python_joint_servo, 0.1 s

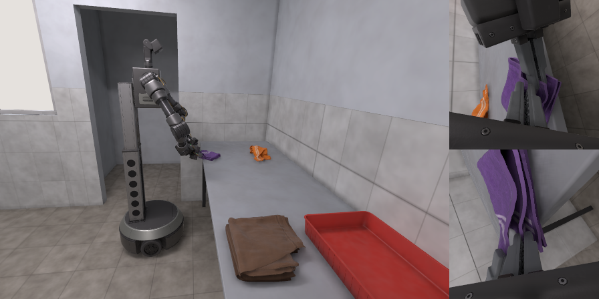R joints 34 30 -112 83 35 -13 -39, 435 -76 30, 61 64 -47, -32 -34 -88, 3. L joints 40 16 -118 83 35 -26 -36, 431 -54 61, 57 -68 -47, -30 36 -88, 4. Torso joints 934. Base. Camera 186 -1798 638, 25 92 -30, 97 -24 4
right.servo_j([0.592, 0.525, -1.947, 1.456, 0.616, -0.219, -0.681])
right.gripper.move(0.003)
left.servo_j([0.704, 0.273, -2.063, 1.456, 0.605, -0.448, -0.635])
left.gripper.move(0.004)
torso.move(0.934)
base.move(0.000, 0.000, 0.000)

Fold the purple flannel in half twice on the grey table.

right.servo_j([0.594, 0.520, -1.944, 1.456, 0.611, -0.223, -0.681])
left.gripper.move(0.005)
